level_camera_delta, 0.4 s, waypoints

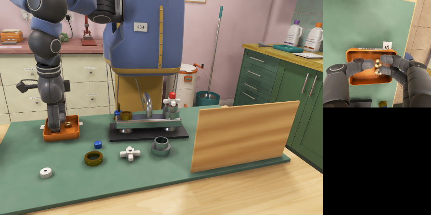R -308 379 659, -5 99 13, -32 -14 94, 12, tips 0 -18 158, 15 16 161, -15 16 161. Base. Camera 410, 3 41 91, 100 -6 0

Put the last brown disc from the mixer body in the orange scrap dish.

R500500500500500500499t500499500i500501500m500501500 B500500500
